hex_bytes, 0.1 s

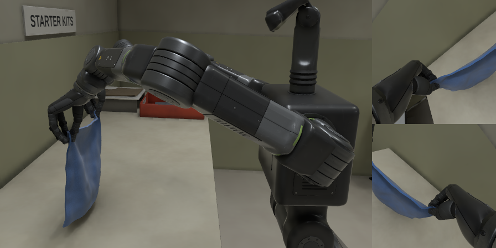R -290 298 1067, 0 100 0, -100 0 -6, 0, tips 15 38 125, 23 51 126, 4 52 126, -13 47 122, -27 49 109. L -295 299 837, 1 100 0, 100 -1 -10, 0, tips 15 -40 125, 20 -53 126, 4 -50 125, -12 -47 122, -27 -49 110. Base. Camera 602, 1 29 96, 100 -4 0

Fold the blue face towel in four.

800800800800800800FFF8008008008008008008008008008008008008008008008017FB7FE800800800FF1800800800800800800800800800800800800800800800800800800
